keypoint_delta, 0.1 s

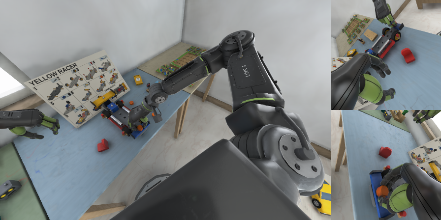R -128 497 285, 0 100 -1, -98 -1 -20, 21, tips 14 30 124, 24 66 125, 6 65 125, -10 42 57, -22 42 51. L -467 404 201, -1 100 0, -84 -1 -55, 33, tips 16 -23 124, 24 -70 126, 6 -71 125, -10 -41 66, -21 -39 59. Base. Camera 582, 0 78 62, 100 0 0

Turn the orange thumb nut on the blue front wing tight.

R501500497486500490513500507t502512497i499494498m500492498r499501499l500501499 L500499500503501502496501497t500500500l501500499 B500500500
